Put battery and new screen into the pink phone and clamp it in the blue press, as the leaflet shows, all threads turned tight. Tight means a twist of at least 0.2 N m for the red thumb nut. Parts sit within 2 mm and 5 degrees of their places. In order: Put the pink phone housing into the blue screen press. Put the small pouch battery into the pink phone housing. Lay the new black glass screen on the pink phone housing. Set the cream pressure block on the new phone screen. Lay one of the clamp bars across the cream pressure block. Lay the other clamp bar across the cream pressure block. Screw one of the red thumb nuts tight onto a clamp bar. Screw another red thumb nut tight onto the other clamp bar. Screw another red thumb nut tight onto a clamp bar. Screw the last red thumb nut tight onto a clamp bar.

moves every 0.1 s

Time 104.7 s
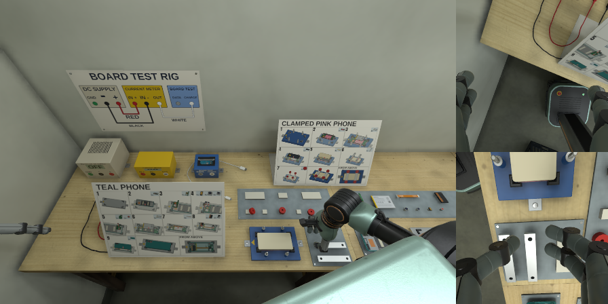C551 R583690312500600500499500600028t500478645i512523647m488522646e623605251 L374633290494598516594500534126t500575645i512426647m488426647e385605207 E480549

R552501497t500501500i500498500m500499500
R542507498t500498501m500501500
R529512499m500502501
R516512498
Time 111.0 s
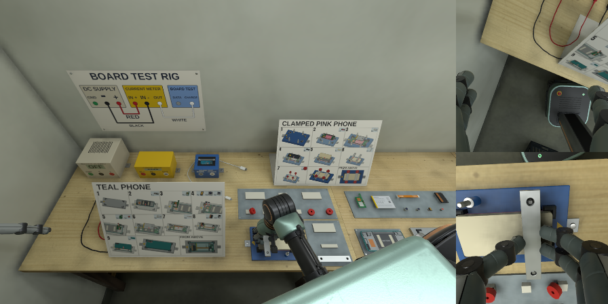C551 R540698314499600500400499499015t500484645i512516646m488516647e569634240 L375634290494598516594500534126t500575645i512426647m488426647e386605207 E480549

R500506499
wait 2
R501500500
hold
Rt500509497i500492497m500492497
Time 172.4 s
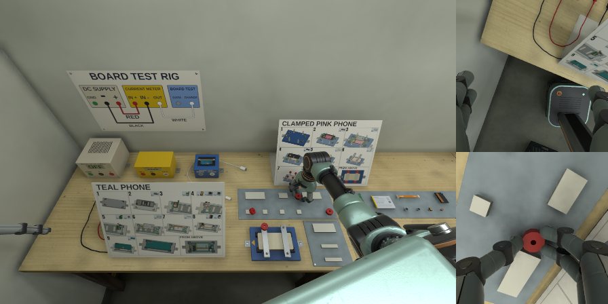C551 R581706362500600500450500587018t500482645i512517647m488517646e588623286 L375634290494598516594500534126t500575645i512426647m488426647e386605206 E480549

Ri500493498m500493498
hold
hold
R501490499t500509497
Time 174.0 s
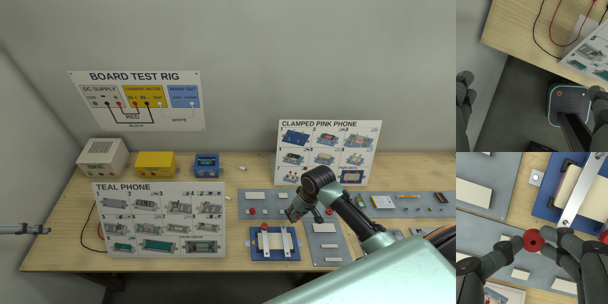C551 R568689329500600500411500454018t500482645i512517646m488517646e603623259 L374634290494598516594500534126t500575645i512426647m488426647e386605207 E480549

R485500461500449500500
R486499462500451501500
R485499462500450501500
R485500462500449500500
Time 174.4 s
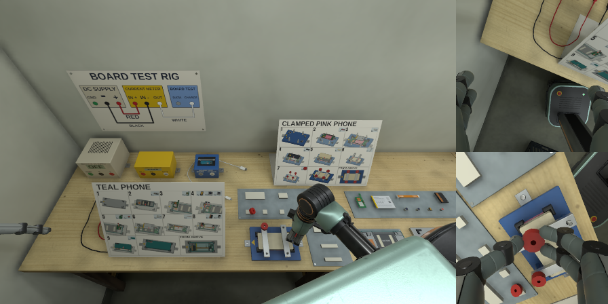C551 R562688314500600501464501407018t500482645i512517646m488517646e602623246 L374634290494598516594500534126t500575645i512426647m488426647e386605207 E480549

R486501464500451500500
R489506472499458500500
R493512481500466500500
R497511491500480500500
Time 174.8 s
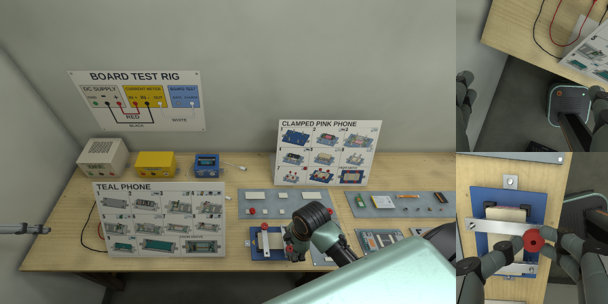C551 R558692304500600500519500402018t500482645i512517646m488517646e596625235 L374634290494598516594500534126t500575645i512426647m488426647e386605207 E480549

R500506496
hold
R501500499500500500500
hold
hold
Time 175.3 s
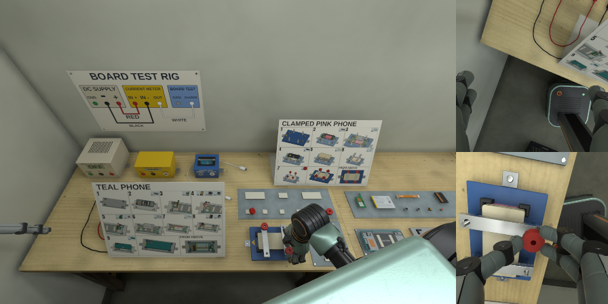C551 R558693303500600500522500402018t500482645i512517646m488517646e594625233 L374634290494598516594500534126t500575645i512426647m488426647e386605207 E480549

R501502499
R501504500
R501504500
R501504499
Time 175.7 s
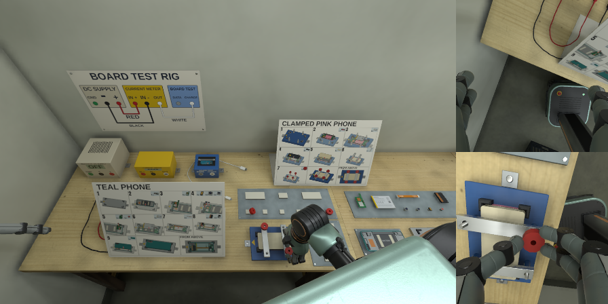C551 R558694304500600500522500402018t500482645i512517646m488517646e594625233 L374634290494598516594500534126t500575645i512426647m488426647e386605207 E480549

R501504499
R501504499
hold
hold
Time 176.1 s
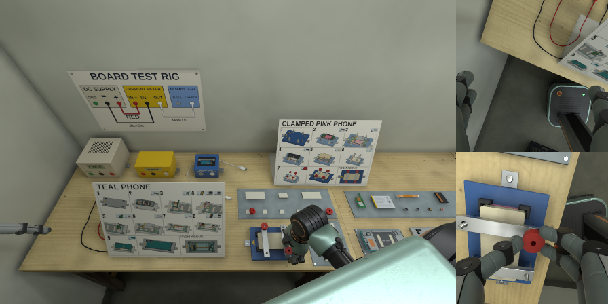C551 R558695304500600500522500402017t500482645i512516646m488516646e593626234 L374634290494598516594500534126t500575645i512426647m488426647e386605207 E480549

hold
R501499499
R501496498
R501495499
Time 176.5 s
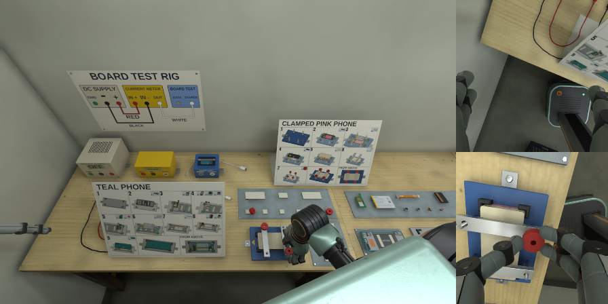C551 R558694303500600500522500402018t500482645i512516646m488517646e594625233 L374634290494598516594500534126t500575645i512426647m488426647e386605207 E480549

R501496499
hold
hold
hold
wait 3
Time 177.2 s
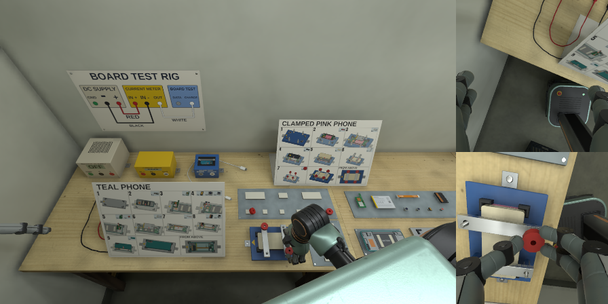C551 R558693303500600500522500402018t500482645i512516646m488517646e594625233 L374634290494598516594500534126t500575645i512426647m488426647e386605207 E480549

hold
R501500499
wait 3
R501500500
R501501499
R501503499
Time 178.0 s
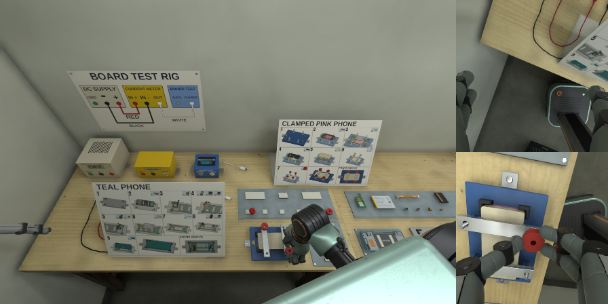C551 R558694303500600500522500402018t500482645i512516646m488517646e594625233 L374634290494598516594500534126t500575645i512426647m488426647e386605207 E480549

R501504499
R500504500
R500504499
R500504499
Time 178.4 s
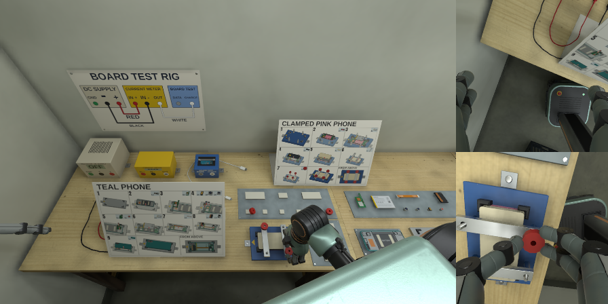C551 R558695304500600500522500402017t500482645i512516646m488516646e594626234 L374634290494598517594500534126t500575645i512426647m488426647e386605208 E480549

R501504499
hold
hold
R500499499
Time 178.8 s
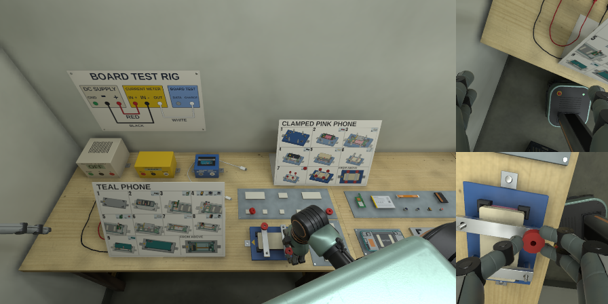C551 R558695304500600500522500402017t500482645i512516646m488516646e594626233 L374634290494598516594500534126t500575645i512426647m488426647e386605207 E480549

R501496499
R501496499
R501496499
hold
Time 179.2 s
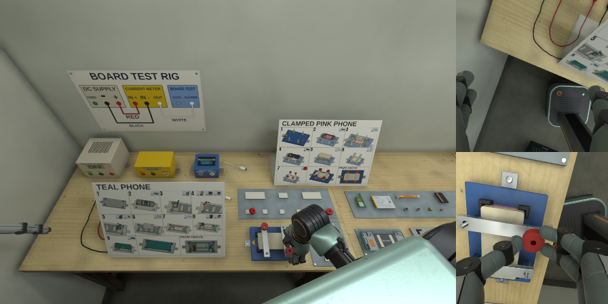C551 R558693303500600500522500402018t500482645i512516646m488517646e594625233 L374634290494598516594500534126t500575645i512426647m488426647e386605207 E480549

hold
hold
hold
R500501500
R500502500
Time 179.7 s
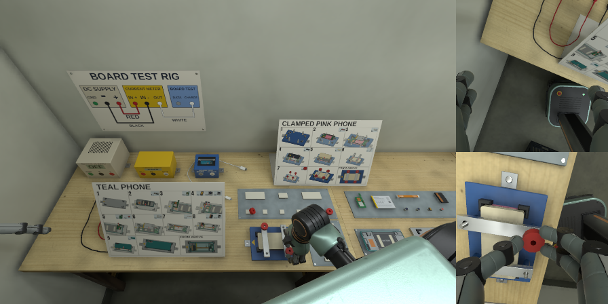C551 R558694303500600500522500402018t500482645i512516646m488517646e594625233 L374634290494598516594500534126t500575645i512426647m488426647e386605207 E480549

R500503500
R501503499
R501504499
R501505499
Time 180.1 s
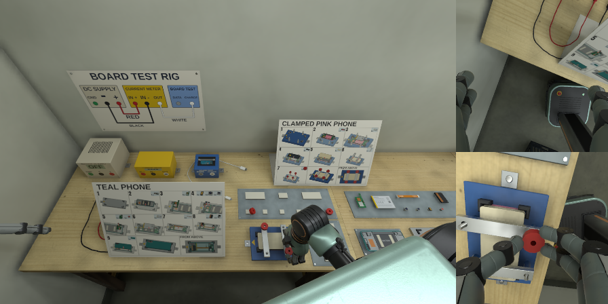C551 R558695304500600500522500402017t500482645i512516646m488517646e594626233 L374634290494598516594500534126t500575645i512426647m488426647e386605207 E480549

hold
hold
hold
R501500499
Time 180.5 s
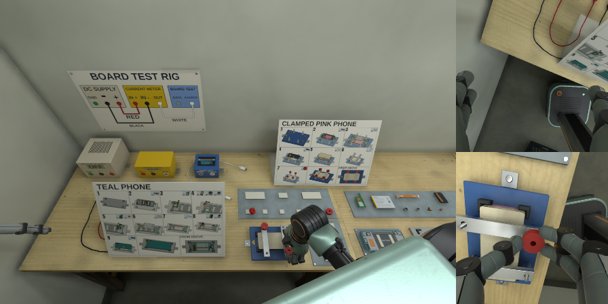C551 R558695304500600500522500402017t500482645i512516646m488516646e593626234 L374634290494598516594500534126t500575645i512426647m488426647e386605207 E480549

R501496499
R501496499
R501496499
hold
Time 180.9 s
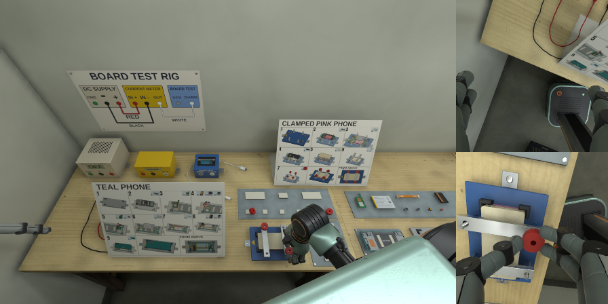C551 R558694303500600500522500402018t500482645i512516646m488517646e594625233 L374634290494598516594500534126t500575645i512426647m488426647e386605207 E480549

Rm500490496
hold
hold
R501501499
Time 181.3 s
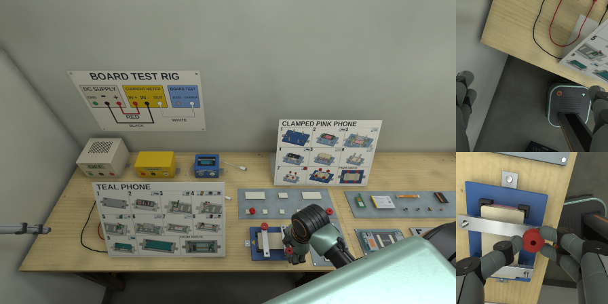C551 R558694303500600500522500402018t500482645i512516646m488516646e594625233 L374634290494598516594500534126t500575645i512426647m488426647e386605207 E480549

R501502499
R501503499
R500503499
R500504499
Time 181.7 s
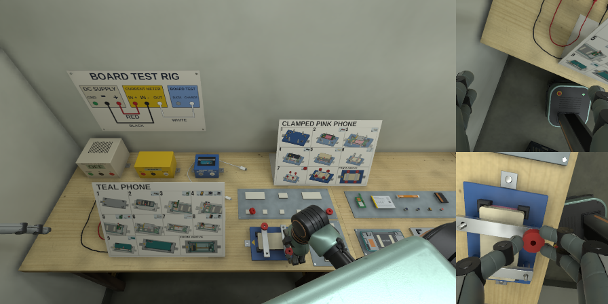C551 R558695303500600500522500402017t500482645i512516646m488516646e594625233 L374634290494598516594500534126t500575645i512426647m488426647e386605207 E480549

R500505499
R501503500
hold
hold
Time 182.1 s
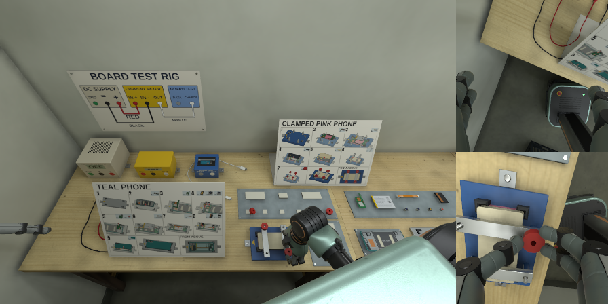C551 R558696303500600500522500402018t500482645i512516646m488517646e593626233 L374634290494598516594500534126t500575645i512426647m488426647e386605207 E480549

R502500500500523500500
R502500500500547500500
R502500499500559500500
R502500499500559500500
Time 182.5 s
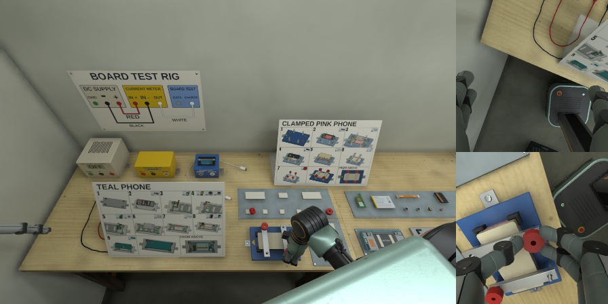C551 R558696303500600500460500408018t500482645i512516646m488517646e593626233 L374634290494598516594500534126t500575645i512426647m488426647e386605207 E480549

R502500499500559500500
R502500499500559500500
R501500499500560500500
R501500498500559500500
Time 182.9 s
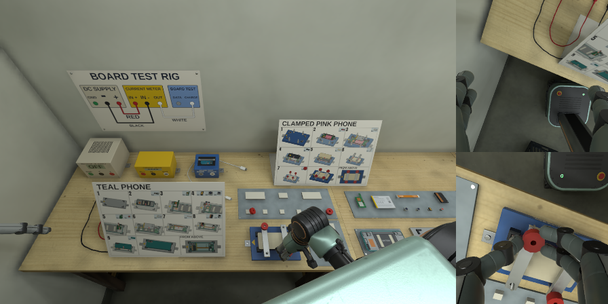C551 R558696303500600500405500470018t500482645i512516646m488517646e594625233 L374634290494598516594500534126t500575645i512426647m488426647e386605207 E480549

R501500498500559500500
R501500499500559500500
R501500499500559500500
R500500499500559500500
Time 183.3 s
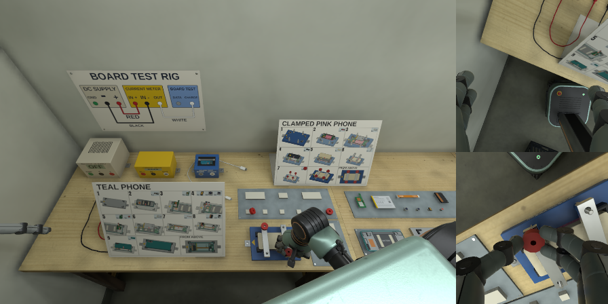C551 R558696303500600500414500552018t500482645i512516646m488517646e594625232 L374634290494598516594500534126t500575645i512426647m488426647e386605207 E480549

R500500499500559500500
R500500499500558500500
R500499499500560500500
R500499500500559500500
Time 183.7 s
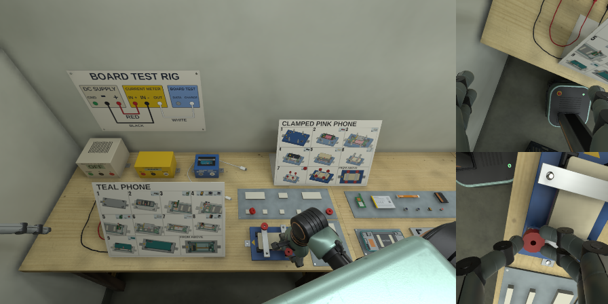C551 R558696302500600500482500598018t500482645i512516646m488517646e593626232 L374634290494598516594500534126t500575645i512426647m488426647e386605207 E480549

R500500500500559500500
R500500500500558500500
R500499500500559500500
R500499500500559500500
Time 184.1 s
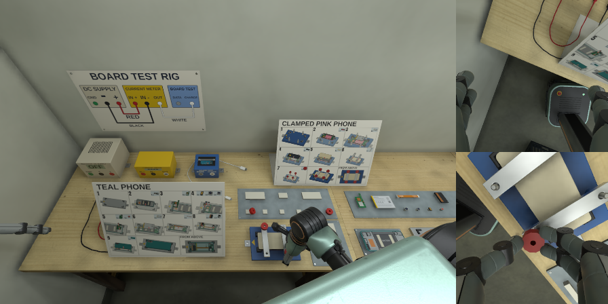C551 R558696303500600500561500580018t500482645i512516646m488517646e592626232 L374634290494598516594500534126t500575645i512426647m488426647e386605207 E480549

R500500501500560500500
R501500501500559500500
R501499501501559500500
R501499501501560500500
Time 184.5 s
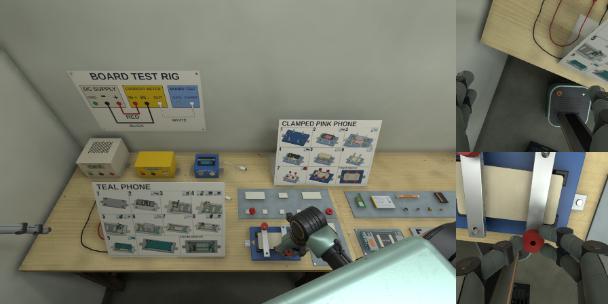C551 R558696303500600500600500507017t500482645i512516646m488517646e592626233 L374634290494598516594500534126t500575645i512426647m488426647e386605207 E480549

R501499501500559500500
R501499501500559500500
R502499501500558500500t500510496i500493498m500491497
R502499500500543500500t500505498i500497499m500496499
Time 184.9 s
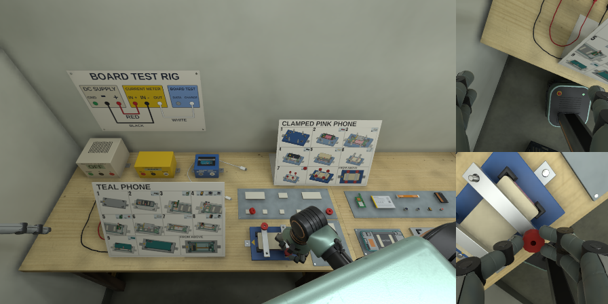C551 R558696303500600500573500432018t500482645i512516646m488517646e592626233 L374634290494598516594500534126t500575645i512426647m488426647e386605207 E480549

R501500500500519500500t500499500i500501500m500501500
Rt500498500i500502500m500502500
R501499500501499500500
R501499499501483500500
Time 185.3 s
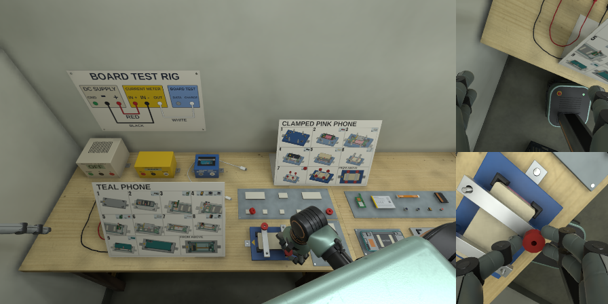C551 R558696303500600501569500427022t500480645i512519646m488519646e593626233 L374634290494598516594500534126t500575645i512426647m488426647e386605207 E480549

R501500499500460500500
R500500499500445500500
R500500498500441500500
R501499498500441500500m500499499
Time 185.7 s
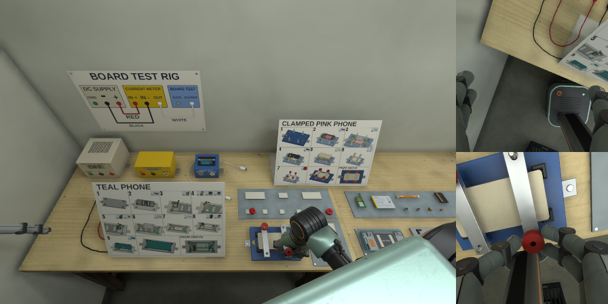C551 R558696303500600500600500495023t500479645i512519646m488519646e592626232 L374634290494598516594500534126t500575645i512426647m488426647e386605207 E480549

R501499498500440500500
R501500498500441500500
R501500498500441500500
R502500498500441500500t500501500
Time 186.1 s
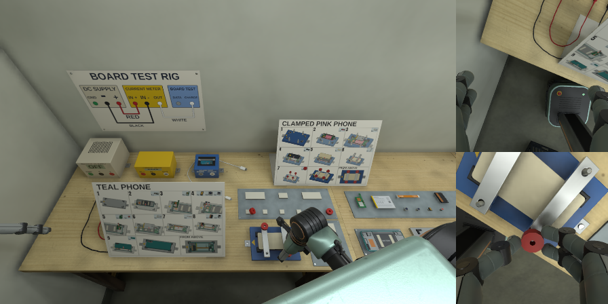C551 R558696303500600500570499571022t500479645i512519646m488519645e592626232 L375634290494598516594500534126t500575645i512426647m488426647e386605207 E480549

R502499498500441500500m500500501
R502499499500441500500
R501499500500440500500
R501500500500441500500
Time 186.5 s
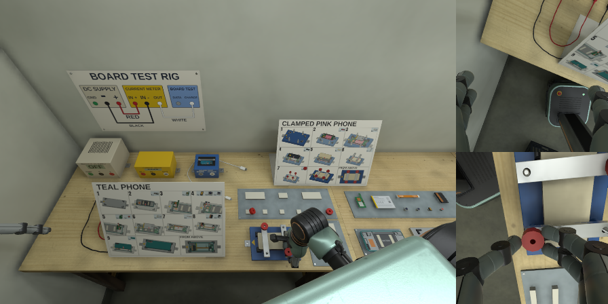C551 R558696303500600500493500600022t500479645i512519646m488519646e593625232 L374634290494598516594500534126t500575645i512426647m488426647e386605207 E480549

R501500500500441500500
R502499500500440500500
R502499500500440500500
R502500500500441500500
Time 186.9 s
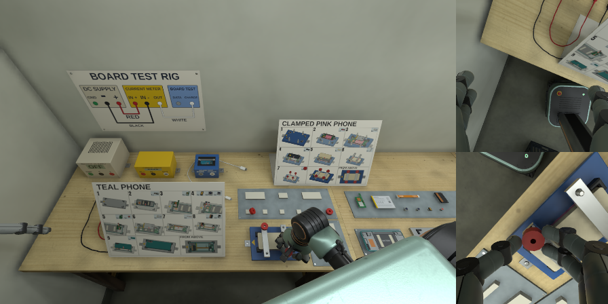C551 R558696303500600501420500560023t500480645i512519646m488519646e594625232 L374634290494598516594500534126t500575645i512426647m488426647e386605207 E480549

R501500500500442500500
R501499500500441500500
R501499499500442500500
R501500500500441500500i500498499
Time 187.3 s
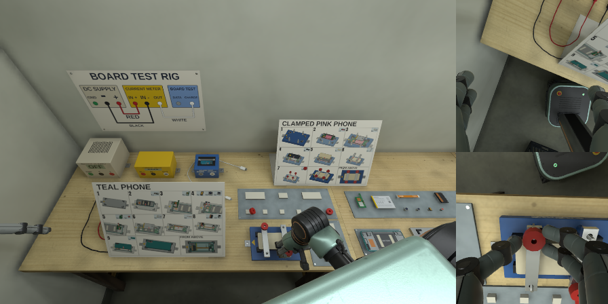C551 R559696303500600501402500481023t500480645i512520646m488519646e594625232 L375634290494598516594500534126t500575645i512426647m488426647e386605207 E480549

R500500500500440500500i500497499
R500500500500440500500m500500499
R500499500500440500500
R500499500500440500500
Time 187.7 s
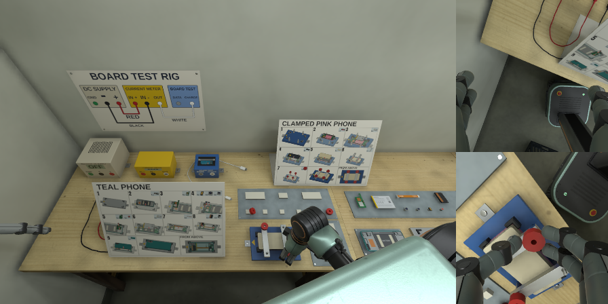C551 R558696303500600500450500413022t500480645i512519646m488519646e593626233 L374634290494598516594500534126t500575645i512426647m488426647e386605207 E480549

R500499500500441500500i500497499
R500500500500440500500
R500500500501451500500t500504500i500501500m500498501
R501500500501474500500m500502501
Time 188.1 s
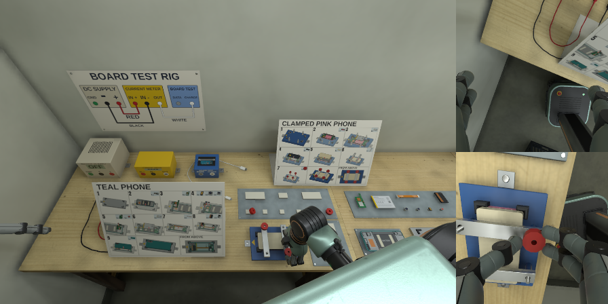C551 R558696303500600500522500402021t500481645i512520646m488519646e592626233 L374634290494598516594500534126t500575645i512426647m488426647e386605207 E480549

R501499499t500504500
Rt500502499i500497500m500498500
Rt500506497i500493498m500493498
Rt500509496i500491497m500491497
Rt500507497i500494498m500495498
Rt500508498i500494499m500495499
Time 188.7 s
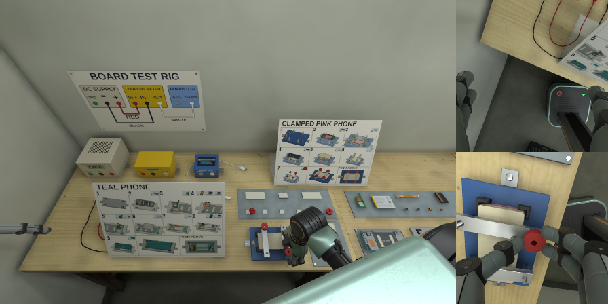C551 R558696303500600501524500403019t500483645i512518646m488518646e592626232 L374634290494598516594500534126t500575645i512426647m488426647e386605207 E480549

Rt500508497
hold
Ri500494498
R501500499500511500500
R501500499500533500500
R501499499500551500500
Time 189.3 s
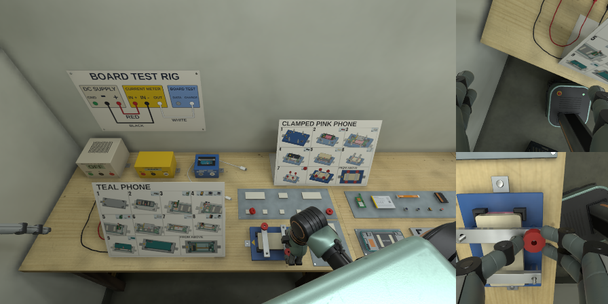C551 R558696303500600500495500400018t500483645i512518646m488518646e592626232 L374634290494598516594500534126t500575645i512426647m488426647e386605207 E480549

R502499499500558501500
R502499499500560501500
R501499499500559500500t500510497i500493498m500493498
R501500499500560500500t500511496i500492497m500492497
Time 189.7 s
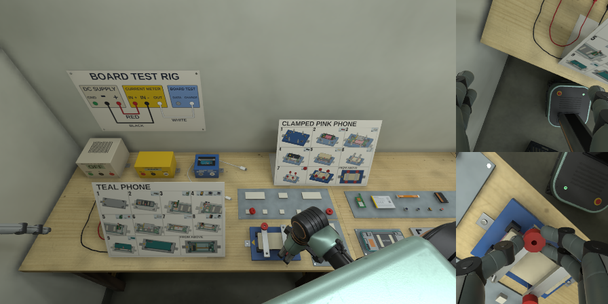C551 R558696303500600500422500438018t500483645i512518646m488518646e593625233 L374634290494598516594500534126t500575645i512426647m488426647e386605207 E480549

R501500499500559500500i500491497
R501499499500561500500t500510496i500492498m500493498
R500499499500559500500t500511495i500491497m500492497
R500500499500560500500t500508497i500494498m500495498
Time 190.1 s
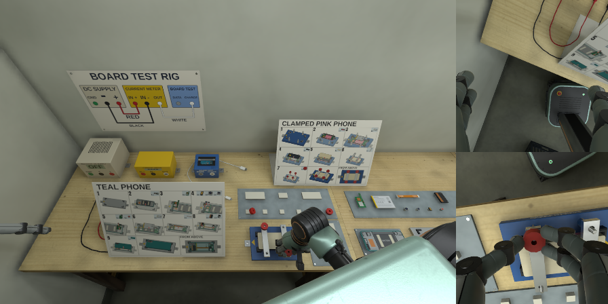C551 R558696303500600500402500519018t500483645i512518646m488518646e593625232 L374634290494598516594500534126t500575645i512426647m488426647e386605207 E480549

R500500499500559500500t500509496i500493497m500494498
R500499499500559500500t500512496i500492497m500493498
R500499499500558500500
R500499499500560500500t500511496
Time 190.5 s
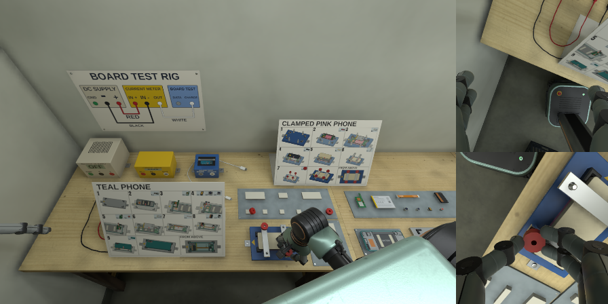C551 R558696302500600500448500586018t500483645i512517646m488518646e593625232 L374634290494598516594500534126t500575645i512426647m488426647e386605207 E480549

R500499500500560500500t500512495
R500500500500560500500
R500500500501560500500
R500499500501560500500
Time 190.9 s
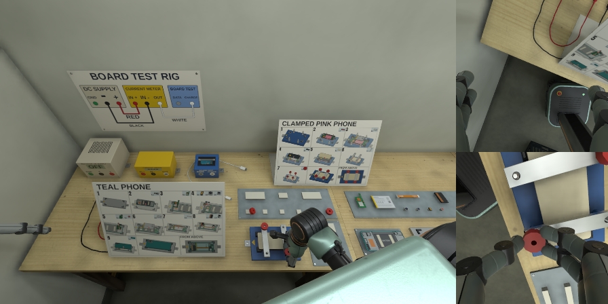C551 R558696302500600500530500595018t500483645i512517646m488518646e592626232 L374634290494598516594500534126t500575645i512426647m488426647e386605207 E480549

R500499500500560500500
R501500501500560500500
R501500501500560500500
R501499500500559500500
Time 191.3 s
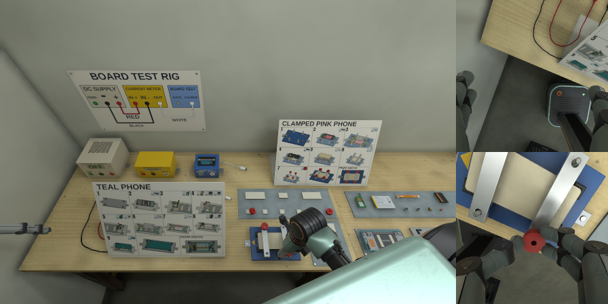C551 R558696303500600500592500540018t500483645i512517646m488518646e592626232 L374634290494598516594500534126t500575645i512426647m488426647e386605207 E480549

R501499500500559500500
R501500501500560500500
R501500500500559500500
R502499500500559500500
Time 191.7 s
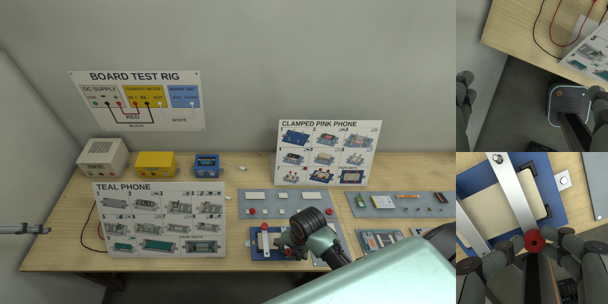C551 R557696303500600500590500457018t500483645i512517646m488518646e592626232 L374634290494598516594500534126t500575645i512426647m488426647e386605207 E480549

R502499500500553500500t500508497i500494498m500494498
R501499500500534500500t500502499i500498499m500498499
R501499499500514500500t500499500i500501500m500501500
Rt500498500i500502500m500502500
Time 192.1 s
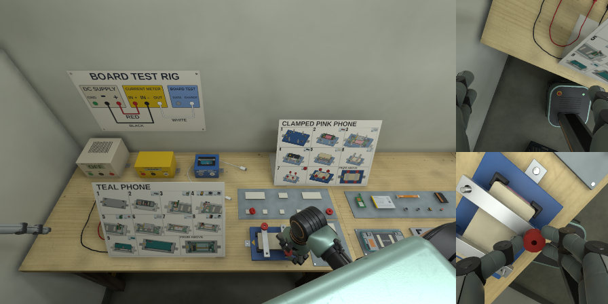C551 R558696303500600500566500425021t500481645i512519646m488519646e592626233 L374634290494598516594500534126t500575645i512426647m488426647e386605207 E480549

R501500499500494500500
R501500499500474500500
R500499499501454500500
R500499498501443500500i500499500
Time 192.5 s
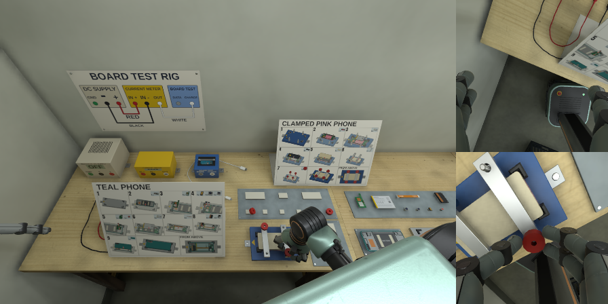C551 R558696303500600501592500461023t500480645i512520646m488520646e592626232 L374634290494598516594500534126t500575645i512426647m488426647e386605207 E480549

R500500498500441500500
R501500498500441500500
R501499498500440500500
R501499498500441500500
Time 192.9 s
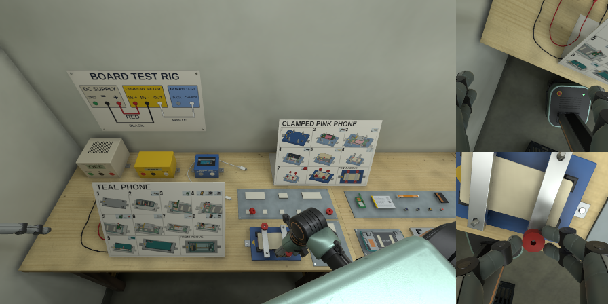C551 R557696303500600501590500544023t500480645i512519646m488520646e592626232 L374634290494598516594500534126t500575645i512426647m488426647e386605207 E480549

R501500498500441500500t500501500
R502500499500442500500
R502499499500442500500
R502499499500441500500
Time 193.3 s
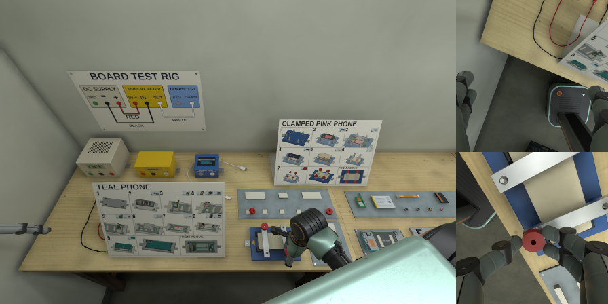C551 R558696302500600501527499596022t500480645i512519646m488520646e592626232 L374634290494598516594500534126t500575645i512426647m488426647e386605207 E480549

R502500499500440500500
R502500500500440500500
R502499500500441500500t500501499
R501499500500441500500
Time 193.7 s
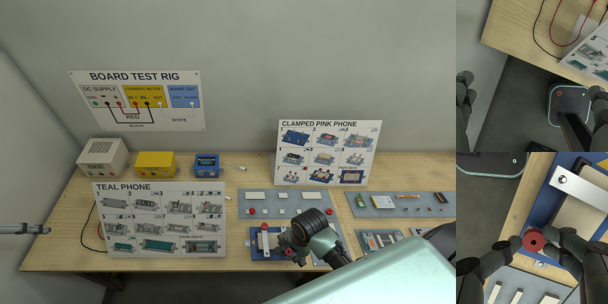C551 R558696302500600500445500584022t500480645i512519646m488520646e593625232 L374634290494598516594500534126t500575645i512426647m488426647e386605207 E480549

R501499500500442500500
R501500501500441500500
R502500501500441500500
R501499500500441500500
